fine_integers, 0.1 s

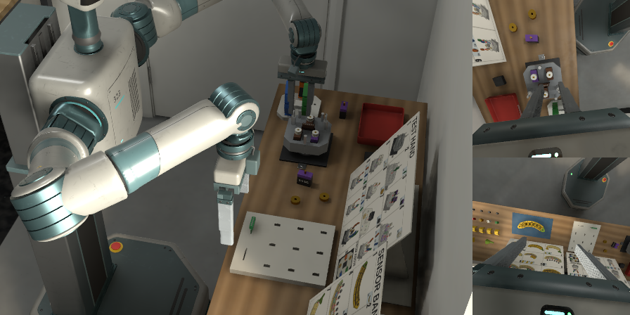R 484 -360 414, 0 0 -100, 0 100 0, 128. L 520 301 147, 0 1 -100, -100 1 0, 38. Base. Camera 702 -1270 1435, -17 71 -68, 98 22 -1
48369,-36007,41413,13,-31398,-2,12800,52045,30101,14724,-22071,22293,88,3823,0,0,0

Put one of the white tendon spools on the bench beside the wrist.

48359,-35987,41423,18,-31413,-8,12800,52211,27800,10640,-22087,22324,-43,3823,-3,1,-1
